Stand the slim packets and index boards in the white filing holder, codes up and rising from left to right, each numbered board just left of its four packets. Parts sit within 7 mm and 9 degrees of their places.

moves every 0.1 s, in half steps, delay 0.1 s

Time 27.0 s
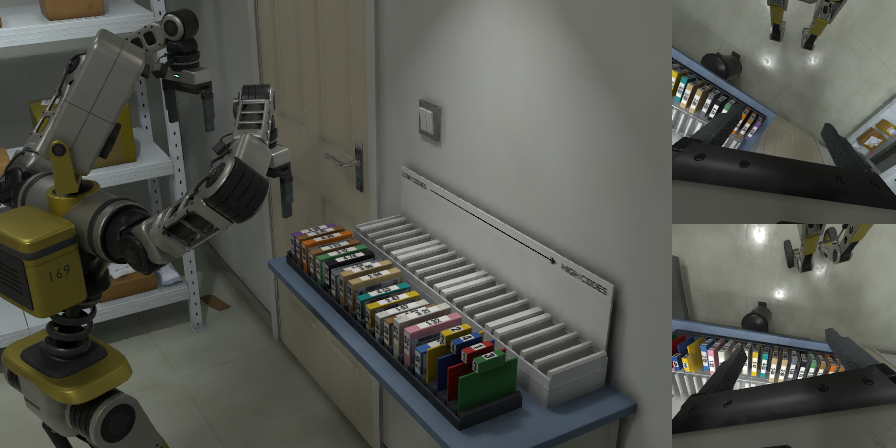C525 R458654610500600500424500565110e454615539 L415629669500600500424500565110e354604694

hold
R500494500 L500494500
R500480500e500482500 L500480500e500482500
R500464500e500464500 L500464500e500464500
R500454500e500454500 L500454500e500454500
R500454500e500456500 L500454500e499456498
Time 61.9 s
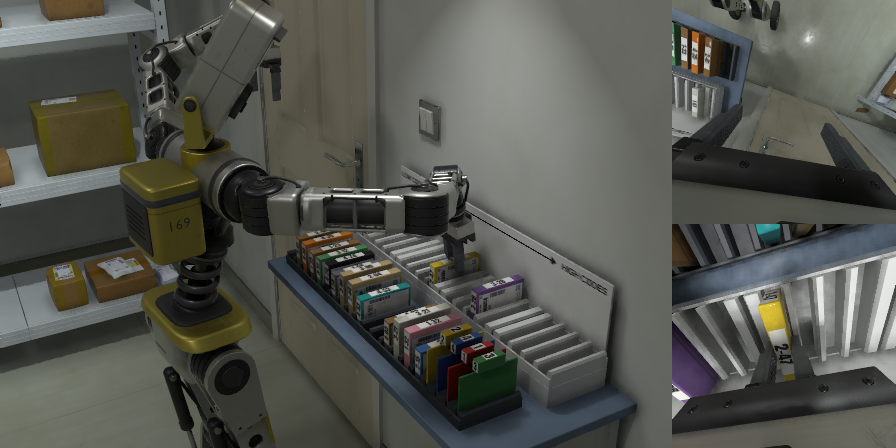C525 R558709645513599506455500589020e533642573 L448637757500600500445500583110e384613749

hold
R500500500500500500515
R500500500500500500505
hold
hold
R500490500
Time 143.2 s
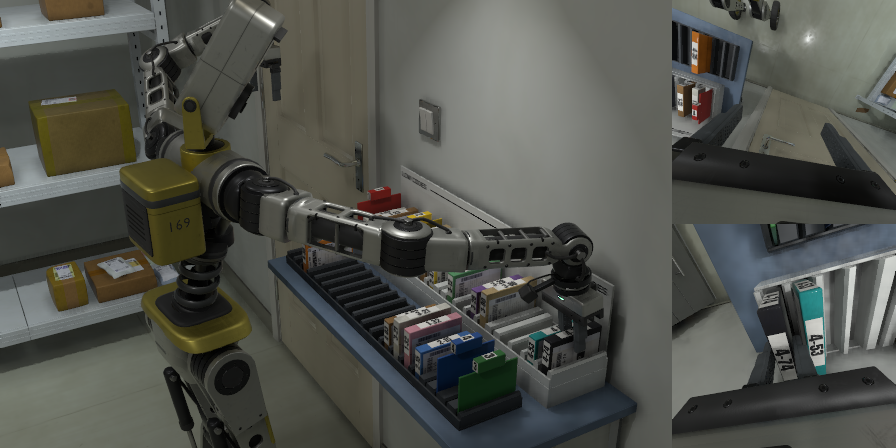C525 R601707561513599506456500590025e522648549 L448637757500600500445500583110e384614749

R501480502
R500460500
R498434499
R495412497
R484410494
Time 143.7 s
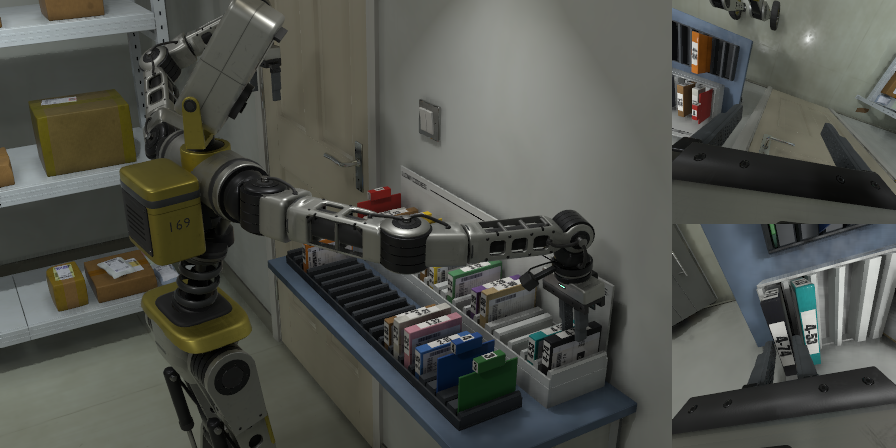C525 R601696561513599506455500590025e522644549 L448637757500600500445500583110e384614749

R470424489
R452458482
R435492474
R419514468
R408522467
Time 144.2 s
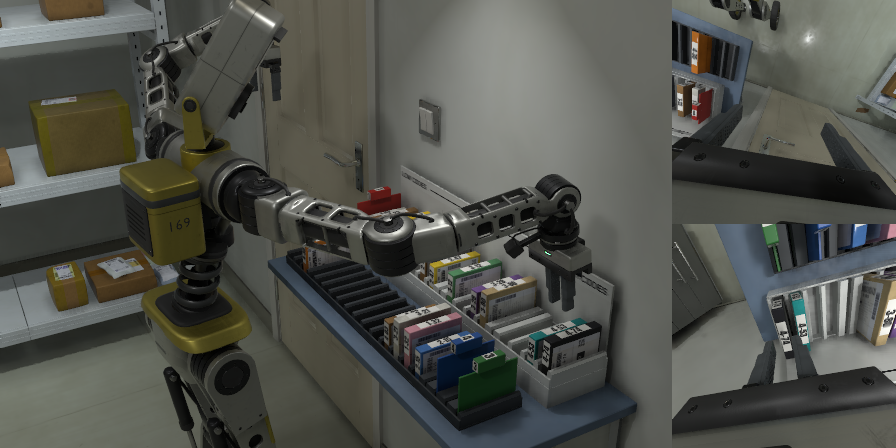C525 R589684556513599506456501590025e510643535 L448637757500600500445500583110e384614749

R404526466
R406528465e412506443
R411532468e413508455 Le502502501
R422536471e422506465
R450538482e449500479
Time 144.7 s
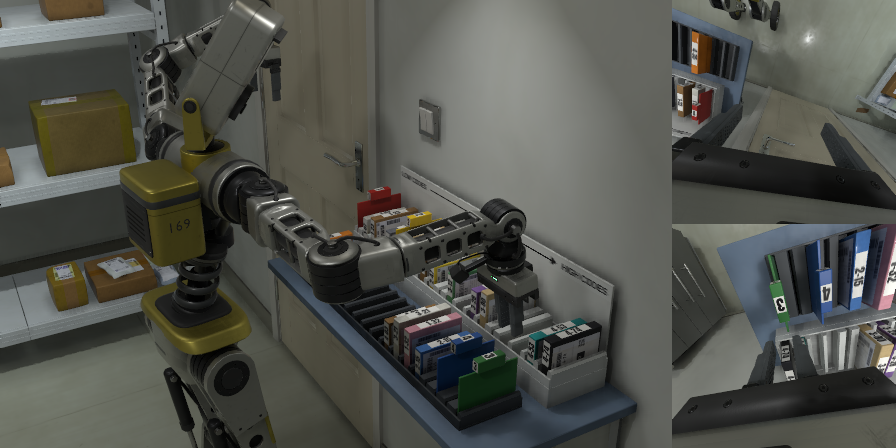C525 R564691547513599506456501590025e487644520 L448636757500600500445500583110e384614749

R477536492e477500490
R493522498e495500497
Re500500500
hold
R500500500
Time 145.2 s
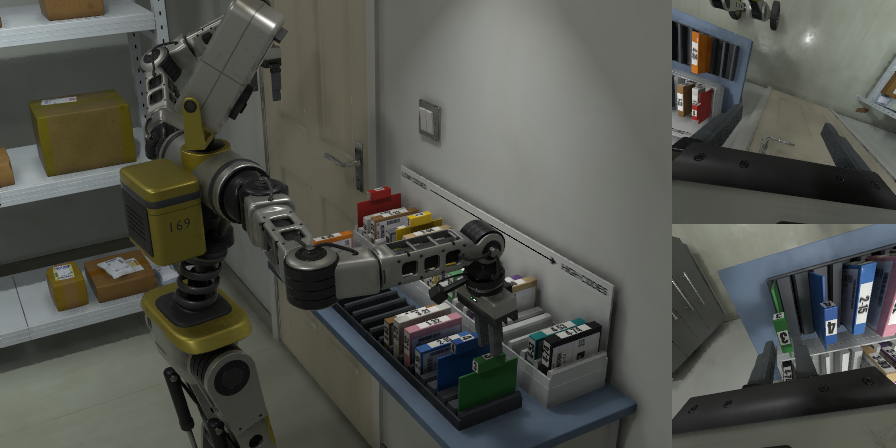C525 R559697545513599506455500590025e484644519 L448637757500600500445500583110e384614749

R502504499
R502520501
R502538501
R502546499
R500544500
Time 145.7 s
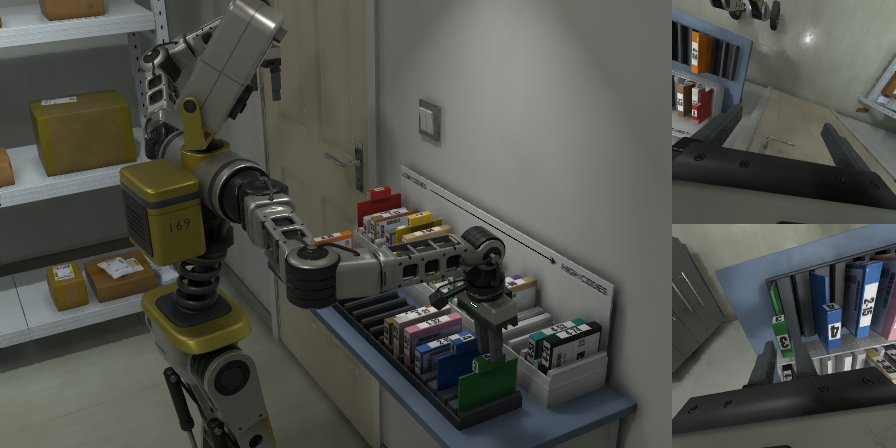C525 R559702545512599506456500590025e484644519 L448637757500600500445500583110e384614749

R500528500
R500512500
hold
hold
R500500500500498500475
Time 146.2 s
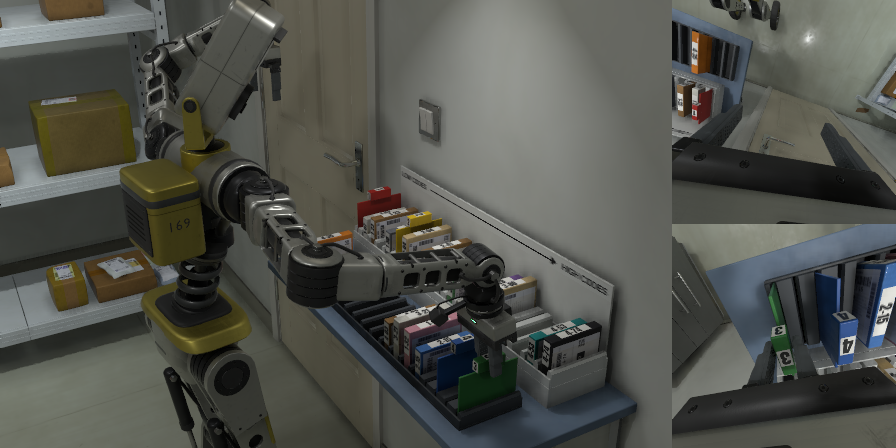C525 R559708545512599506456500590025e484644520 L448637757500600500445500583110e384614749

hold
R500500500500500500500
hold
R500496500
R500478500
R500456500
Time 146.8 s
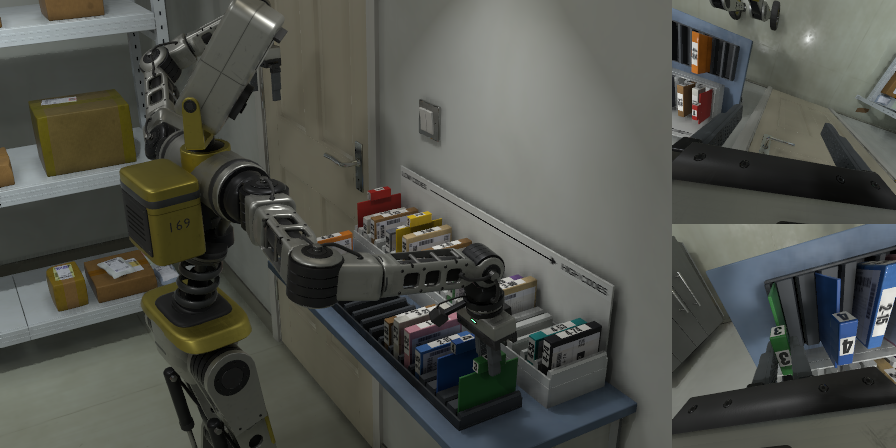C525 R559707545512599506455500589017e484644519 L448637757500600500445500583110e384614749

R500426500e498504499
R500402500e502506501
R500394500e511502501
R500398500e518500506
R501418502
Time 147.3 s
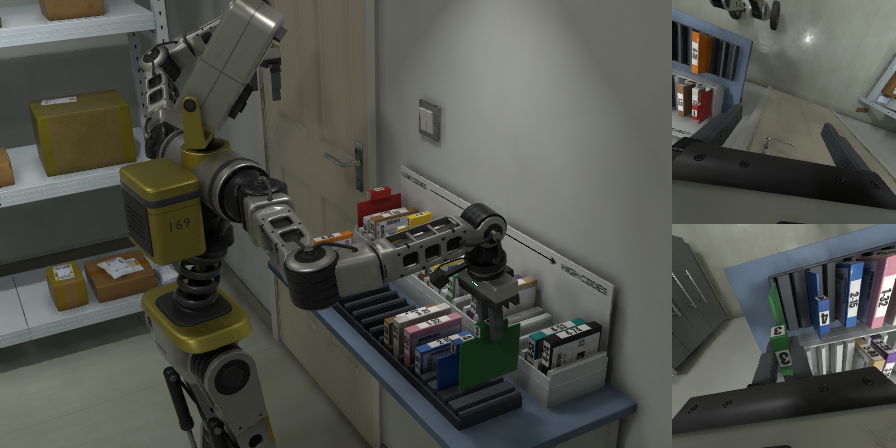C525 R559687545513599506455500589017e485644520 L448636757500600500445500583110e384614749

R500444500
R500474500
R500492500
hold
hold
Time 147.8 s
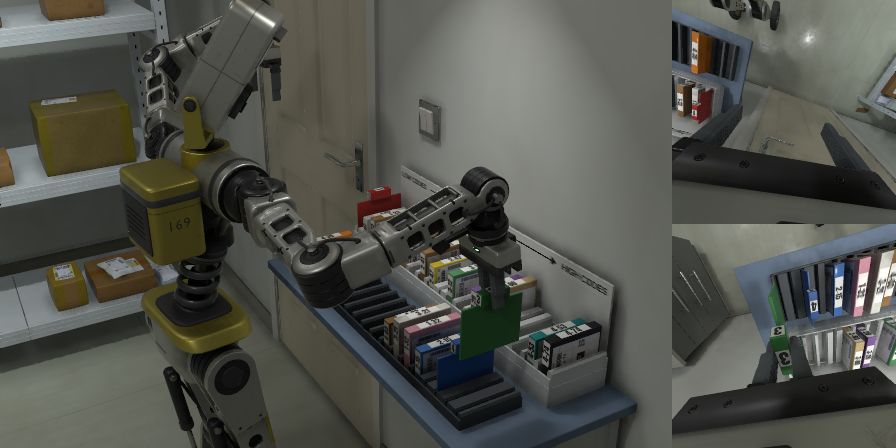C525 R559674545512599506455500589017e488644521 L448637757500600500445500583110e384614749

R502498516
R503494534
R502486562
R504480586
R506478598
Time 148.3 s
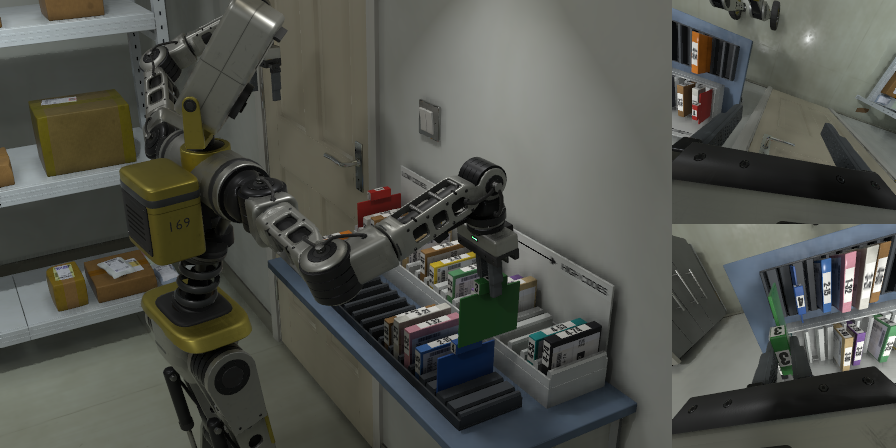C525 R560671557513599506455500589017e494643523 L448637757500600500445500583110e384614749

R505478602
R505480604
R505478604
R505478602
R505478602
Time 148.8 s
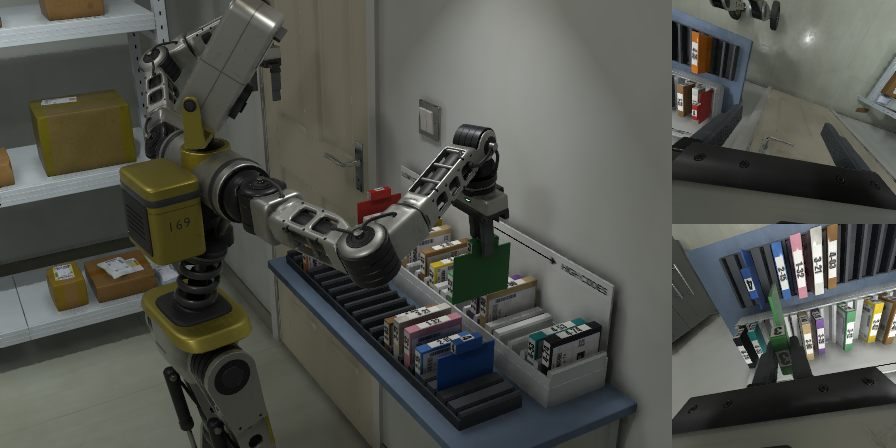C525 R561666583512599506455500589017e506642532 L448637757500600500445500583110e384614749

R505478602
R507478602e554482564
R507482604
R505488604
R505502602
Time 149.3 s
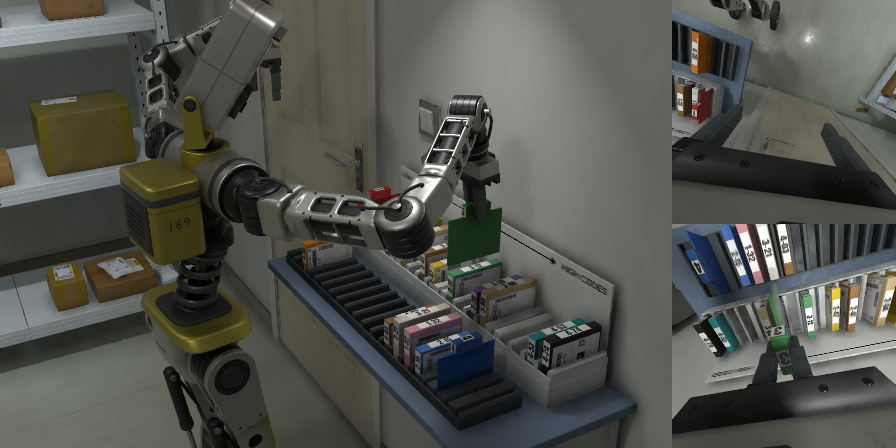C525 R562660613512599506455500589017e524637553 L448637757500600500445500583110e384614749

R505516596
R504536584
R502556570
R503574549
R503588532e505526511
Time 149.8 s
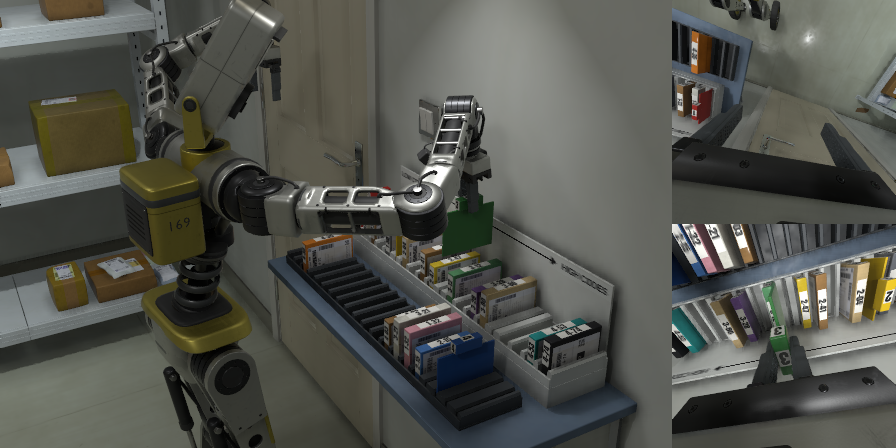C525 R563670633512599506455500589017e530639566 L448637757500600500445500583110e384614749

R500592516e501528498
R500590506e498526492
R500578500e495526489
R499564498
R500544500
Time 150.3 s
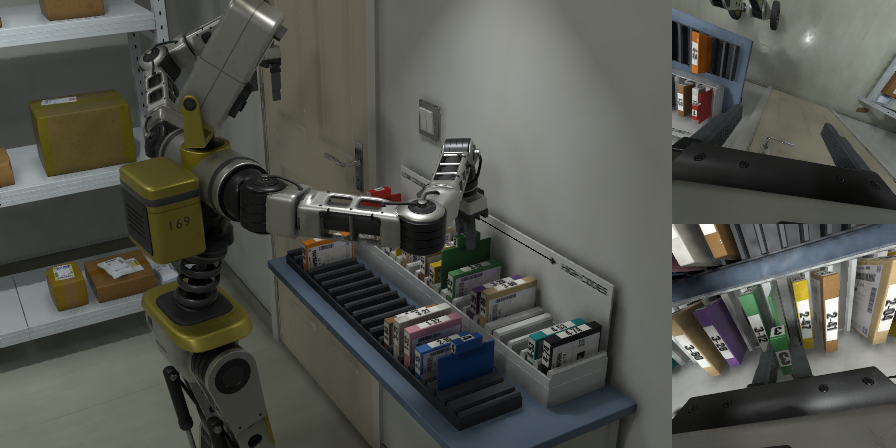C525 R563694637513599506455500589017e530647566 L448636757500600500445500583110e384613749

R500528500
R500510500
hold
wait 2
R500502500500500500515
R500502500500500500508
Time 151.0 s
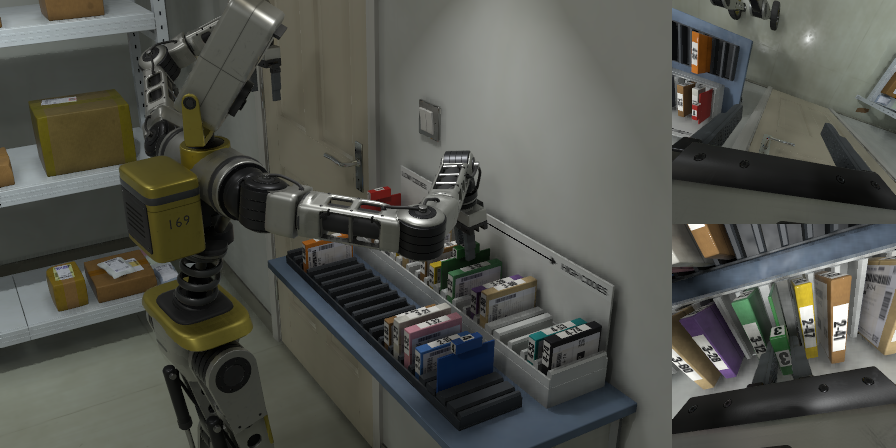C525 R563698637513599506455500589017e530649566 L448637757500600500445500583110e384613749

hold
hold
R500486500
R500466500
R500438500
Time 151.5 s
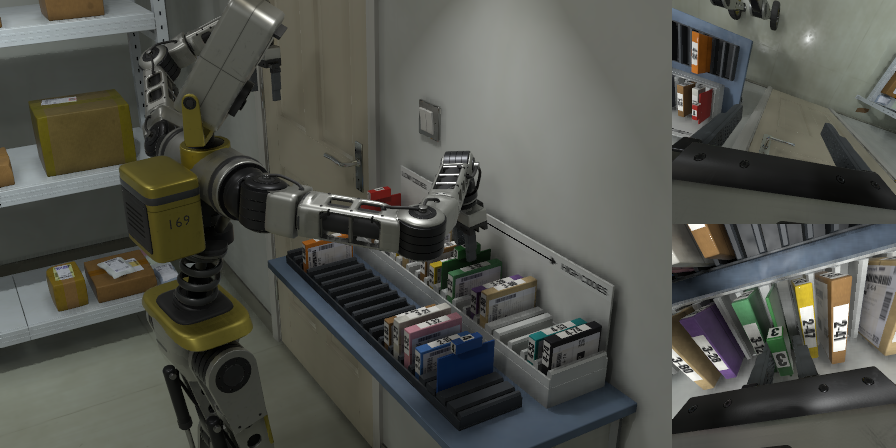C525 R563696636513599506455500589025e530648566 L448637757500600500445500583110e384613749

R498412501
R495398495
R490402484
R484430473
R475472461
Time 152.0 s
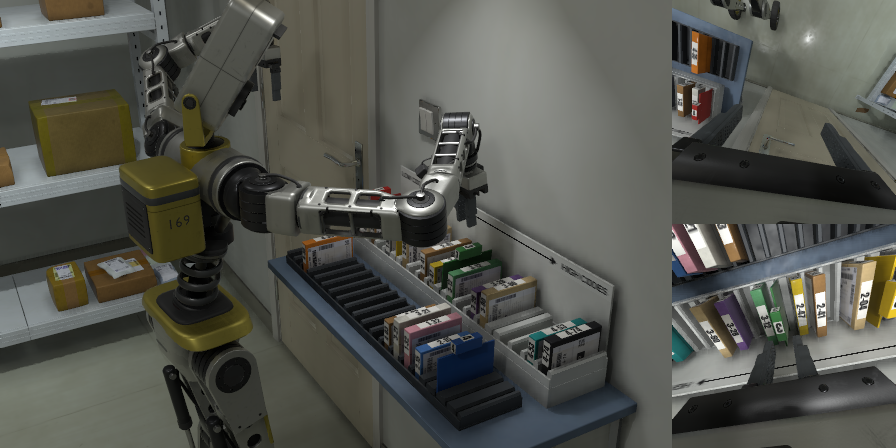C525 R561672634513599507455500589025e530640566 L448637757500600500445500583110e384613749

R465512447500500500503
R455540431
R448556423
R447560419
R447560419
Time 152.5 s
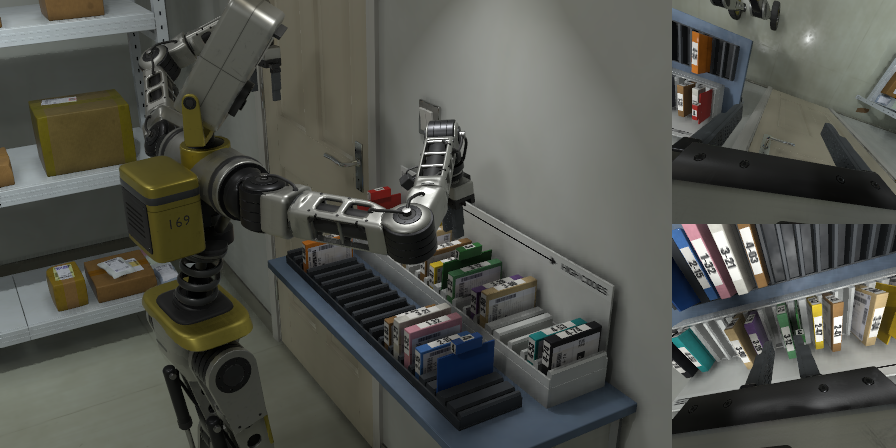C525 R552678619513599507455500589028e523643550 L448637757500600500445500583110e384613749

R446558421
R446560423
R451564424
R461560440
R479552466
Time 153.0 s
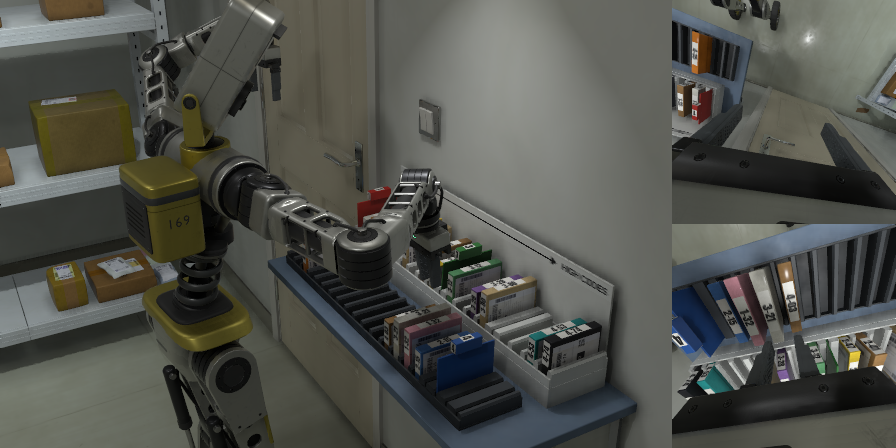C525 R538695598513599507455500589028e502641528 L448637757500600500445500583110e384613749

R493536488
hold
R500502500
hold
hold
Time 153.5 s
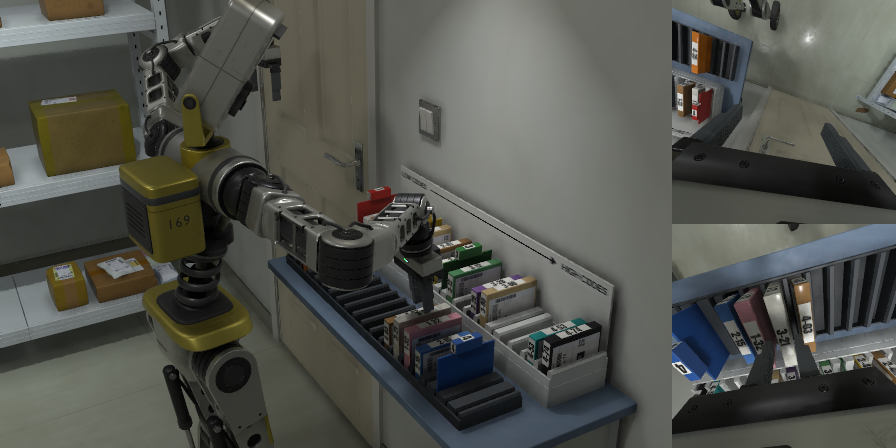C525 R535702593513599507455500589028e497640525 L448637757500600500445500583110e384613749

R502520501
R502540501
R500548500
R498544501
R500528500
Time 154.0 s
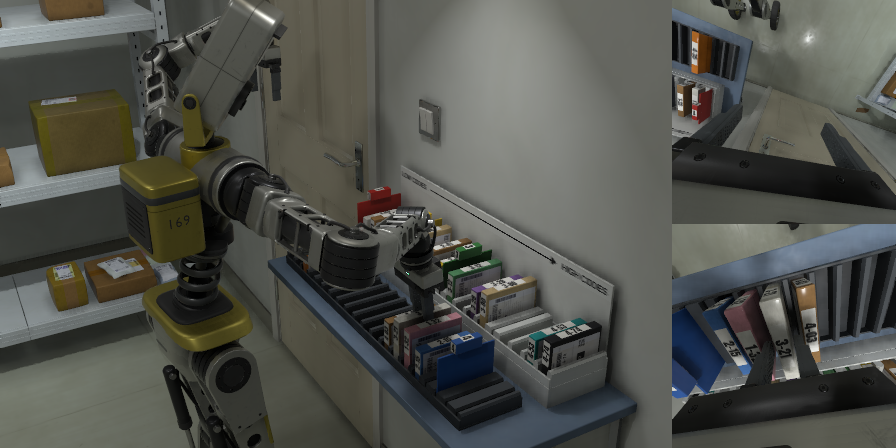C525 R535712594513599507455500589028e499641526 L448637757500600500445500583110e384613749

R500512500
hold
R500500500
R500500500500500500472
hold
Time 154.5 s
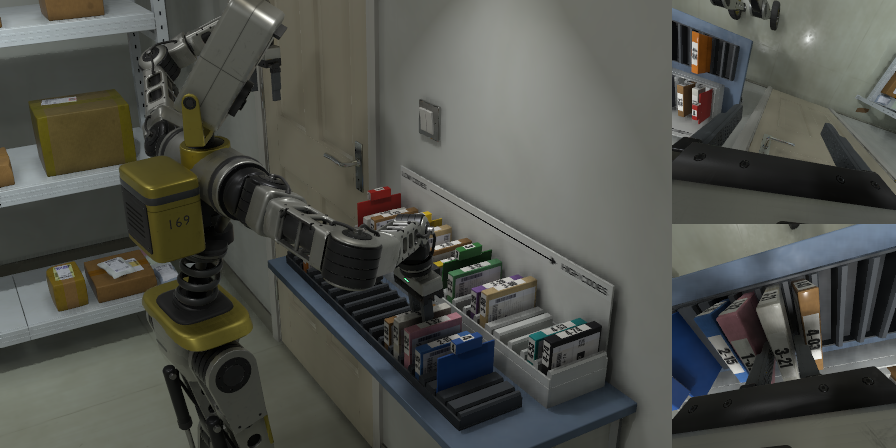C525 R535713594513599507455500589027e499641526 L448637757500600500445500583110e384613749

hold
hold
R500496500
R500478500
R500456500
R500428500e490500492
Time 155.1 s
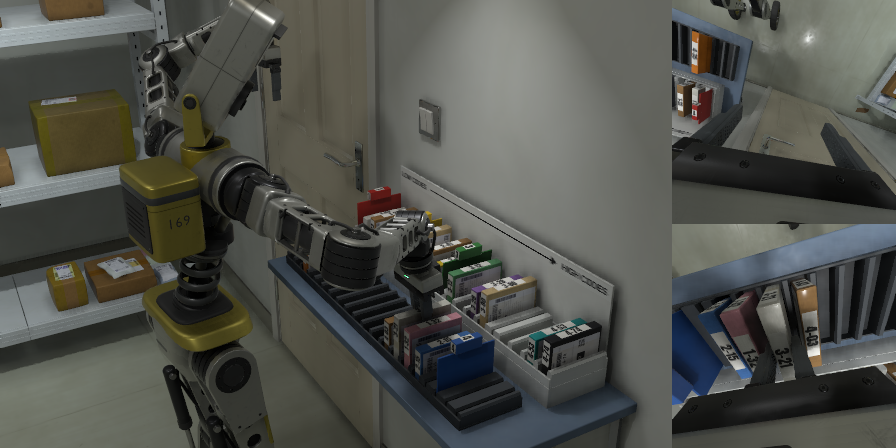C525 R535709594513599507455500589021e498640526 L448637757500600500445500583110e384613749

R500410500e490502494
R500420500e498504499
R500446500
R500474500
R500490500
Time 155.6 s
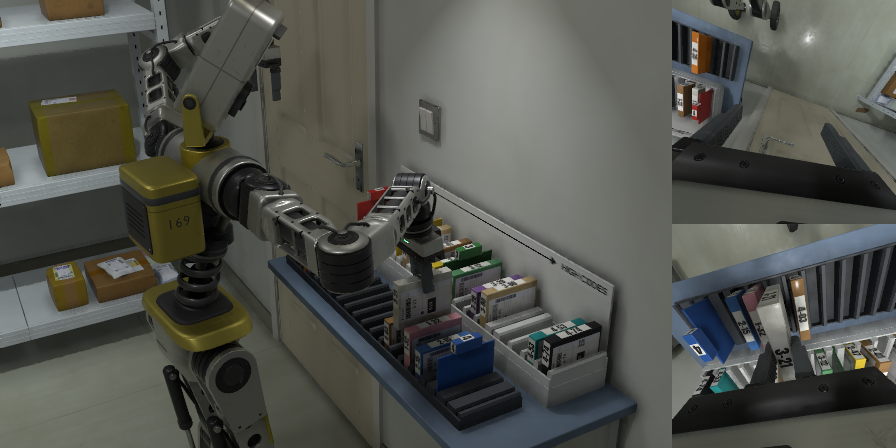C525 R535692594513599507455500589021e497641525 L448637757500600500445500583110e384613749

hold
hold
R506492509
R514482521
R527468540
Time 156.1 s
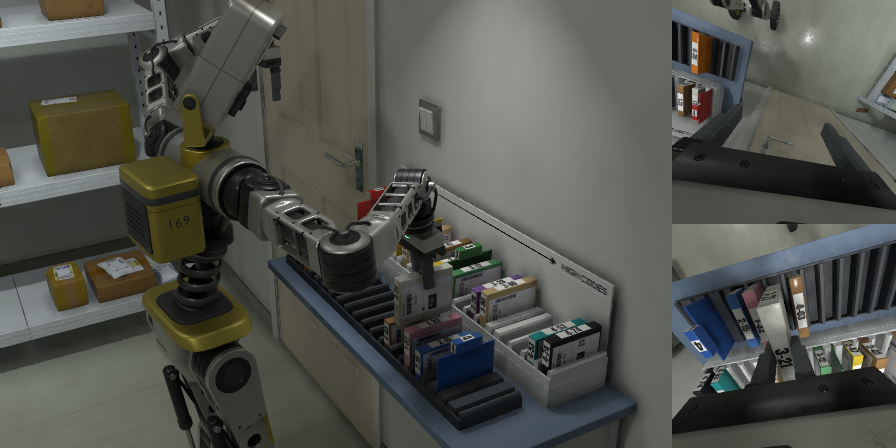C525 R536689596513599506455500589021e500641527 L448637757500600500445500583110e384613749

R543458553
R557458557
R569462556
R578470552
R583478546
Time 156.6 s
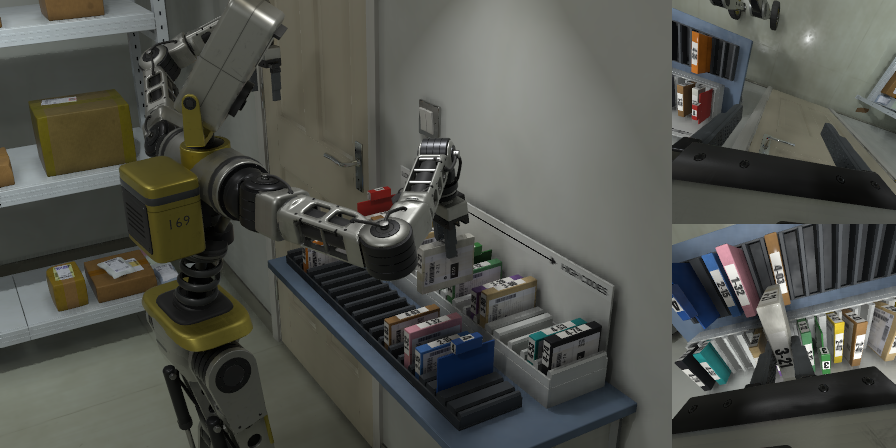C525 R552679610512599506455500589021e518643543 L448637757500600500445500583110e384613749

R584488542e548498562
R579500539e538496558
R562528529e526502543
R541556520
R523574508
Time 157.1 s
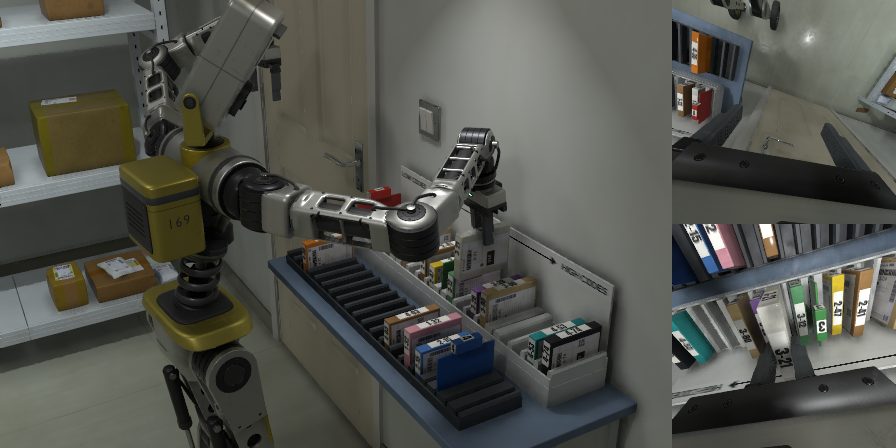C525 R569682619512599506455500589021e526643555 L448637757500600500445500583110e384613749

R509582502
R501578498
R499564498
R498544499
R498526501
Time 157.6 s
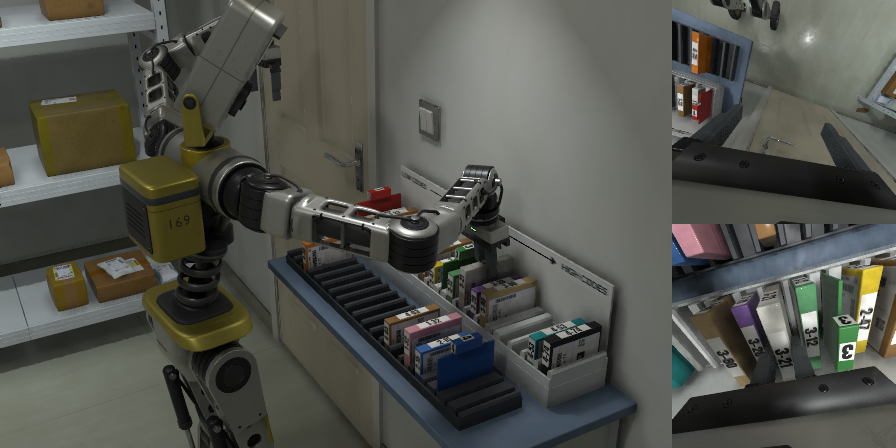C525 R571702620513599507455500589021e526650556 L448637757500600500445500583110e384613749

R500512500
hold
hold
R500500500500500500515
R500500500500500500504
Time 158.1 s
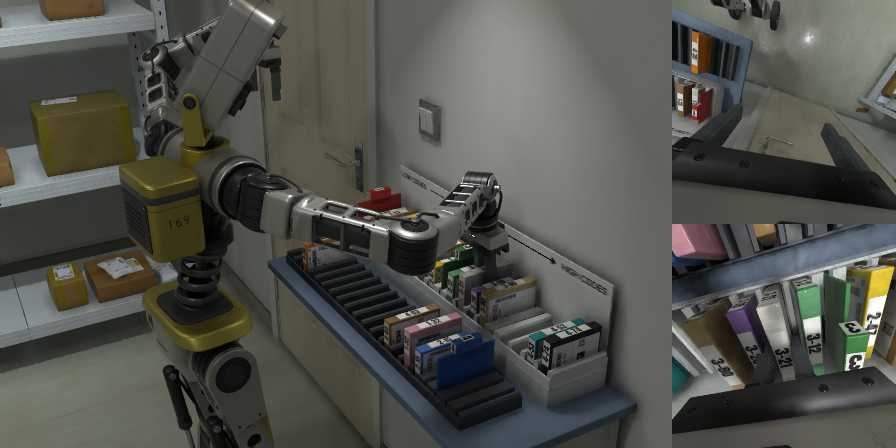C525 R571703620513599507455500589023e526650556 L448637757500600500445500583110e384613749

R500498500
R500482500
R500462500
R498436499
R495414497
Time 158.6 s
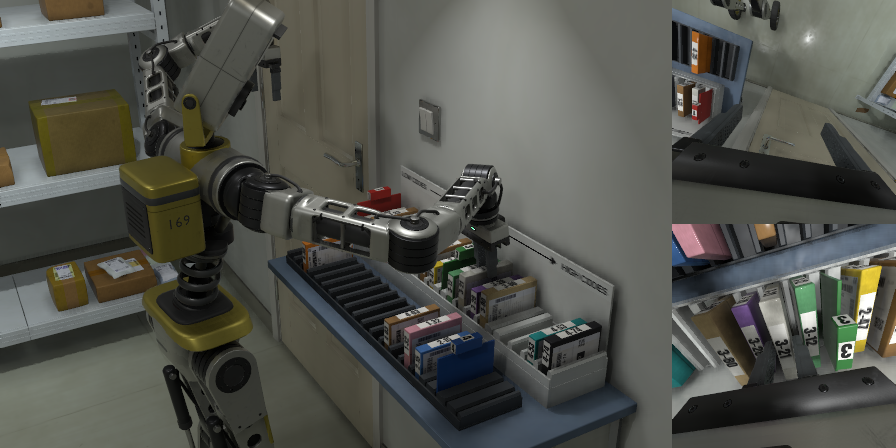C525 R571698620513599507455500589025e526649556 L448637757500600500445500583110e384613749

R486408495
R475418490e497470490
R456448481
R441478474499500502504
R430512469
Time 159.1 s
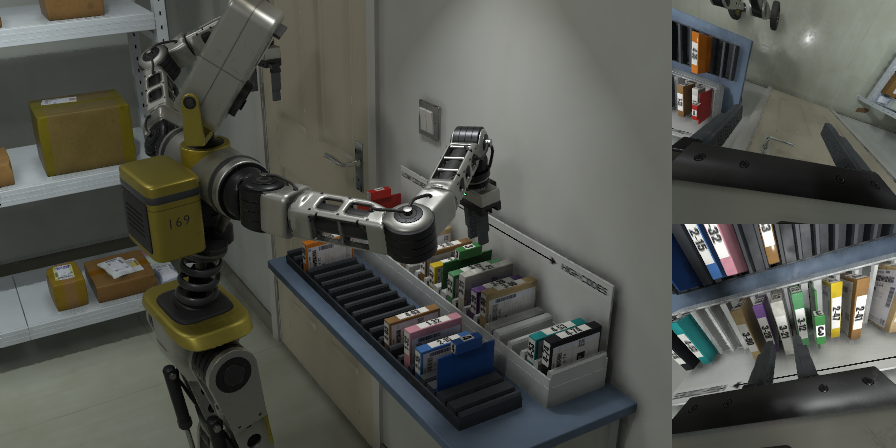C525 R564678617513599507455500589025e525643553 L448637757500600500445500583110e384613749

R423534467500500500500
R418546466
R418550466
R421556467
R428562470
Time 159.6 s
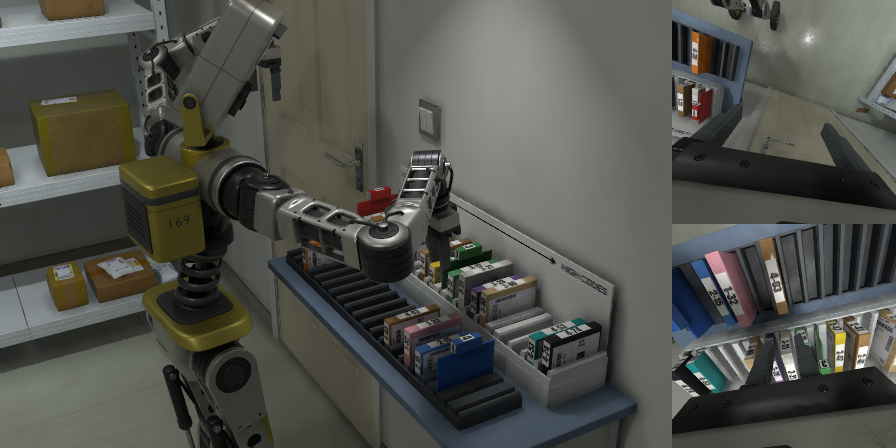C525 R543688607513599506455500589029e513644538 L448637757500600500445500583110e384613749

R441570474
R456576481
R474564488
R491544496
R499522498
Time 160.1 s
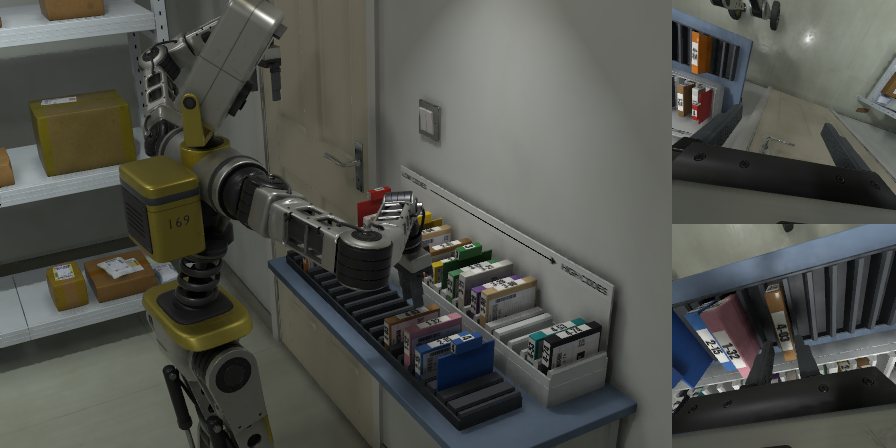C525 R530707602513599506455500589029e504643530 L448637757500600500445500583110e384613749

R500508500
hold
hold
R500520500
R502540499
R502546499
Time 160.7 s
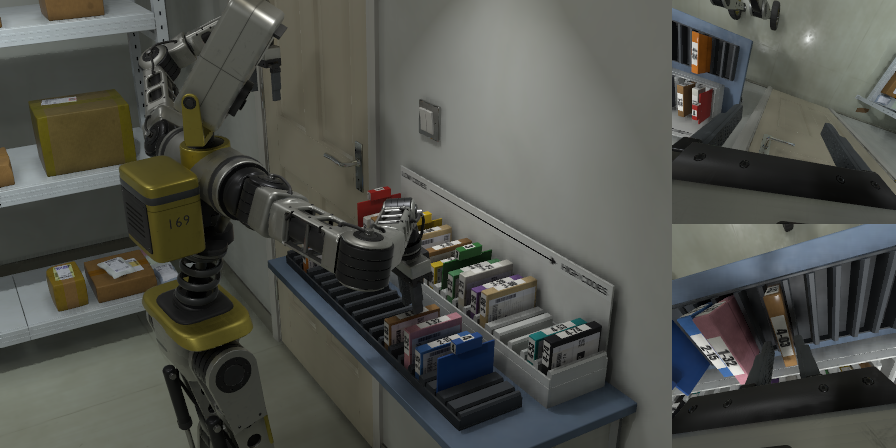C525 R530711602512599506455500589029e505644530 L448637757500600500445500583110e384613749

R500542500
R501528502
R500512500
hold
R500500500
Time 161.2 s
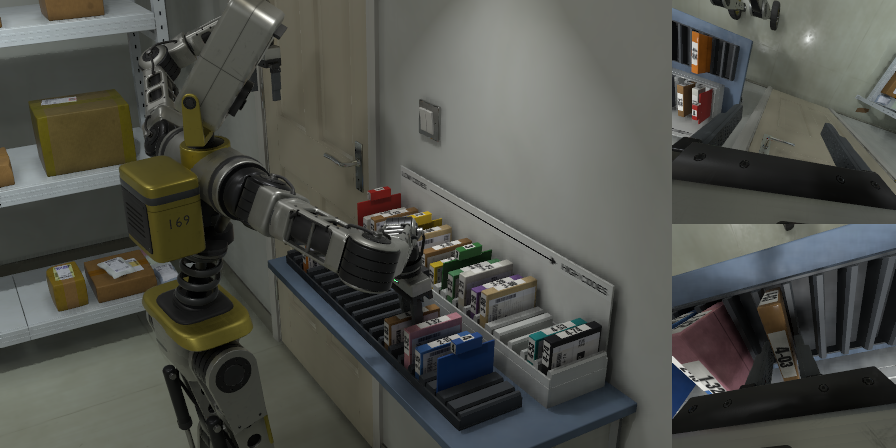C525 R531719602513599506455500589029e506645531 L448637757500600500445500583110e384613749

R500500500500500500471
hold
R500500500
hold
R500498500
R500484500
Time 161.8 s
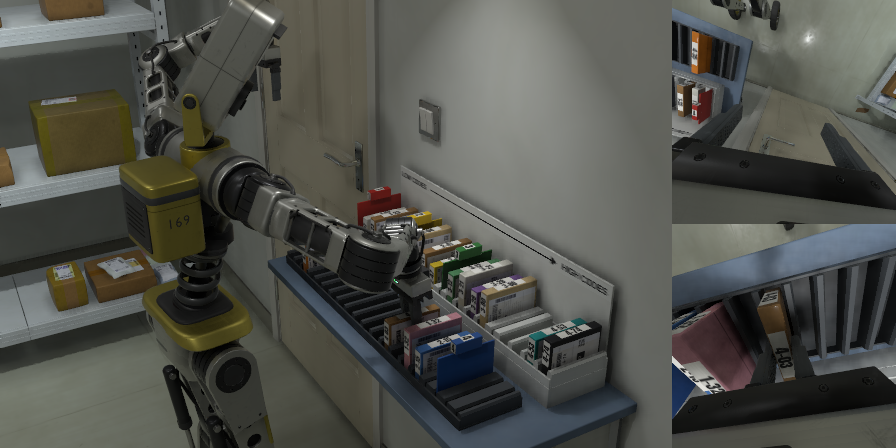C525 R531719602513599506455500589021e506645531 L448637757500600500445500583110e384613749

R500466500
R500440500
R500420500
R500410500
R500406500
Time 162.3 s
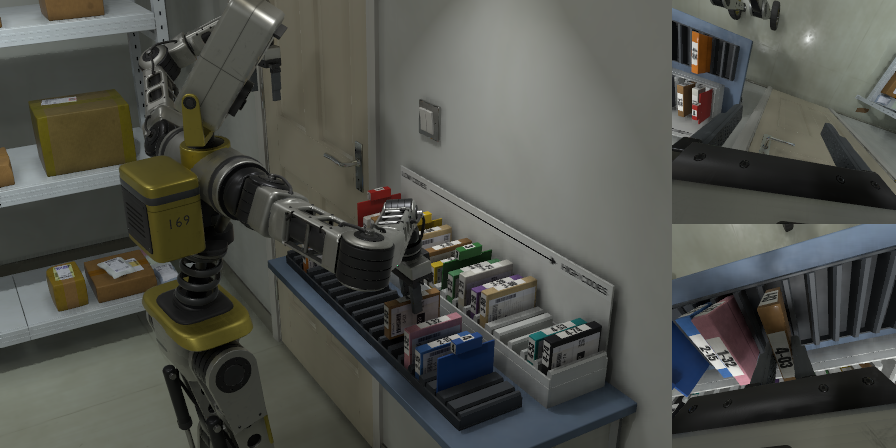C525 R531706602513599506455500589021e504643530 L448637757500600500445500583110e384613749

R501408502
R501416502
R500436500
R500458500
R500480500
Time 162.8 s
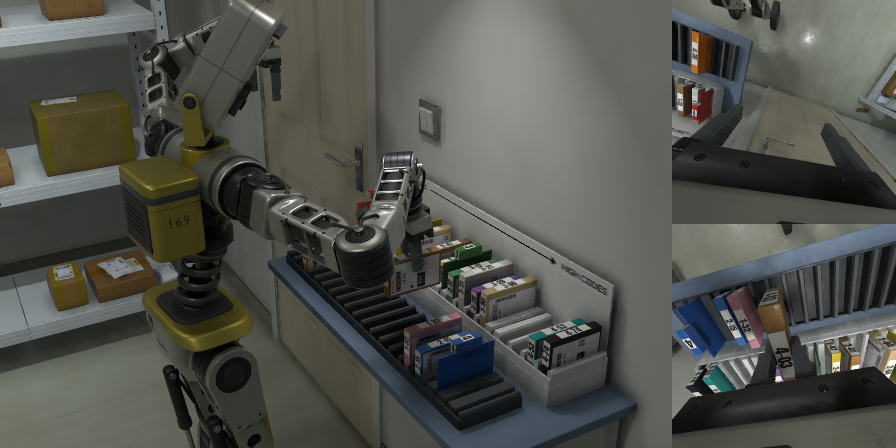C525 R530683602513599506455500589021e505641530 L448637757500600500445500583110e384613749

hold
hold
R514498496
R531494492
R556490485
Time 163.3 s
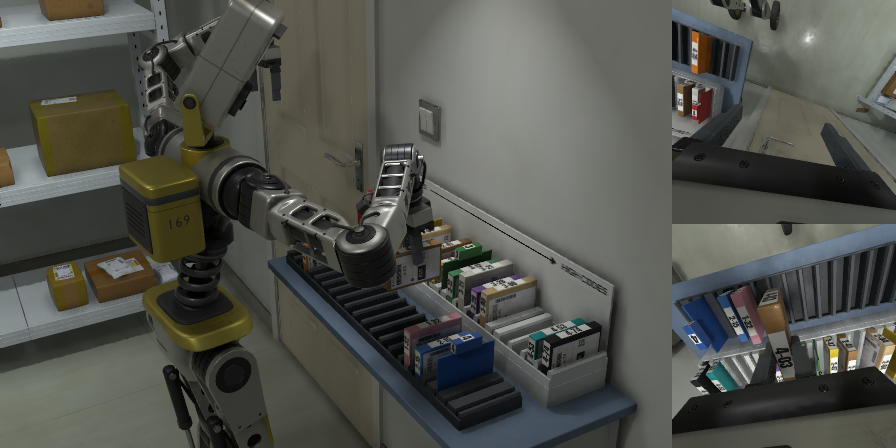C525 R532681602513599506455500589021e505641531 L448637757500600500445500583110e384613749

R577488477
R588484474
R592484473
R596486472
R596488472e528498526
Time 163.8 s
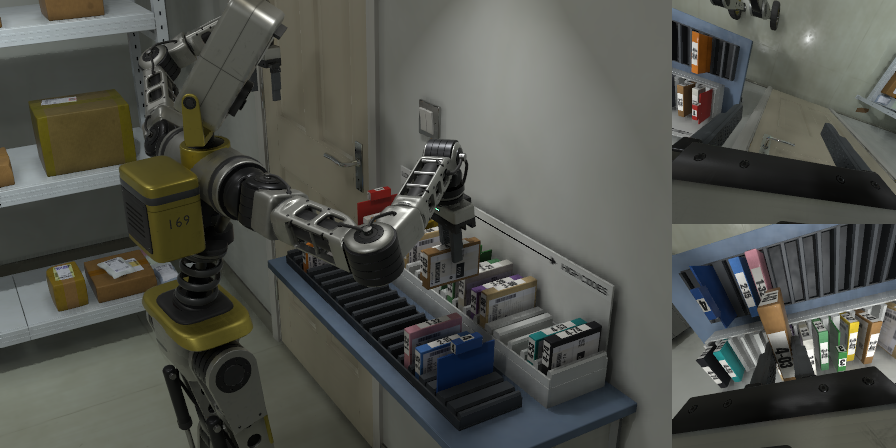C525 R554677596512599506455500589021e510643535 L448637757500600500445500583110e384613749

R597494474e533498529
R597504474e534502532
R590522474e531506531
R583540476e529506530
R565560480
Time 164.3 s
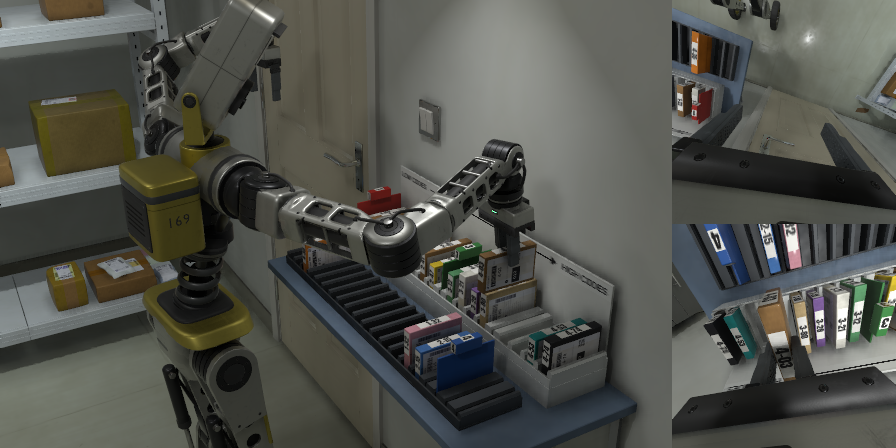C525 R577678589512599507455499589021e517643542 L448637757500600500445500583110e383613749

R546574488
R523584494
R508584498
R502576499
R500564500
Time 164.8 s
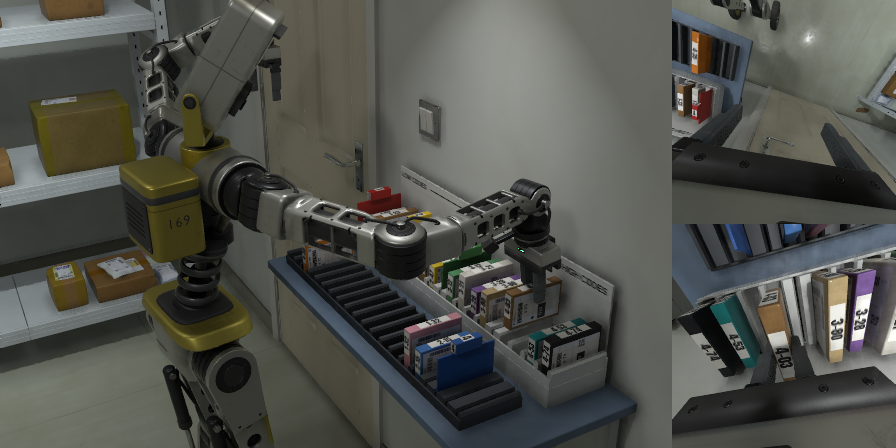C525 R588698587512599506455500589021e520647546 L448637757500600500445500583110e384613749

R500546500
R500526500
R498510501
hold
R500500500
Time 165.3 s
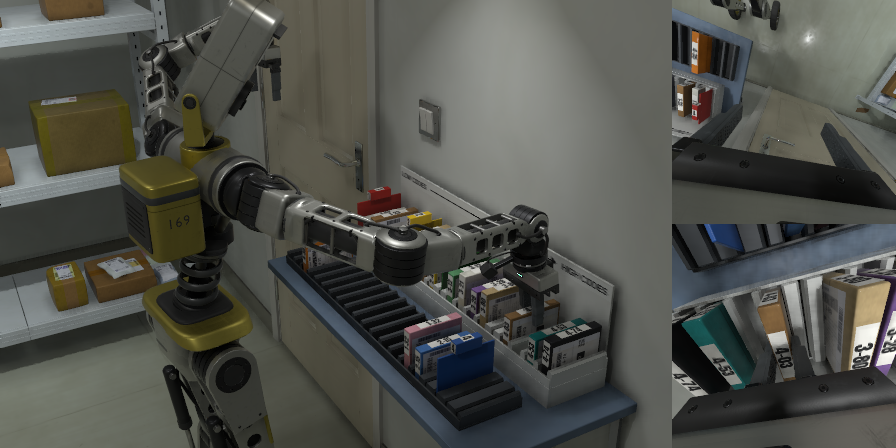C525 R588709587513599506455500589021e519650546 L448637757500600500445500583110e384613749

hold
R500502500500500500514
R500502500500500500504
R500498500
R500480500
